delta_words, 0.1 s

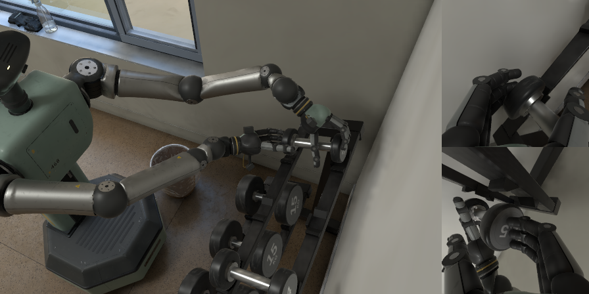R 133 966 742, 97 11 19, -22 54 81, 76, tips 0 -98 131, 23 -5 137, 0 -4 138, -23 -5 137. L 292 883 647, 69 41 -60, -65 71 -26, 82, tips 0 99 130, 23 1 140, 0 -1 139, -23 -5 143. Camera 1740, -6 80 60, 100 7 0

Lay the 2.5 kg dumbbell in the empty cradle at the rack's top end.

R right 12 up 18 near 17 cw 2 tipright 1 close 15t500500500i500490493m500490495r500492496 L left 8 up 3 away 4 ccw 1 close 15t500499501i500500499m500517486r500518487
